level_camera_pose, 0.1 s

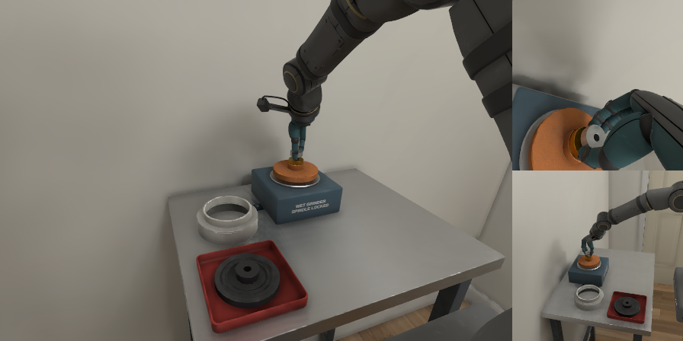R 98 240 642, -2 100 -2, 25 3 97, 22, tips 12 22 104, 18 57 105, 3 58 104. Base. Camera 374, 1 41 91, 100 -2 0
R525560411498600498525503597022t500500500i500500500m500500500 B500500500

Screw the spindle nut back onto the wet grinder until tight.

R525559411500600500581500559008t503514496i499491498m500495498
